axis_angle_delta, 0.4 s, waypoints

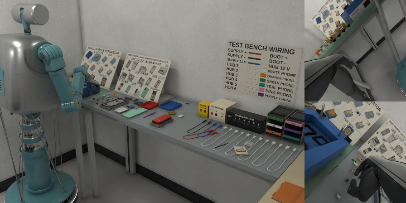R 426 -103 835, 0 0 -100, 100 1 0, 6, tips 18 32 107, 18 62 108, 7 44 74. L 80 305 720, 0 0 -100, -100 -1 0, 96, tips 15 12 123, 21 -106 124, 4 -106 125. Base. Camera -778 -1741 1543, 69 63 -36, 67 -74 -1

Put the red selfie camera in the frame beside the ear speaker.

right position: 0.0 0.8 -2.0; rotation: 0.00 0.05 -1.00 0.9; gripper: 0.5; thumb: 0.0 0.0 0.0; index: 0.0 0.0 0.0; middle: 0.0 0.0 0.0
left position: 0.0 0.0 0.0
base: 0.0 0.0 0.0
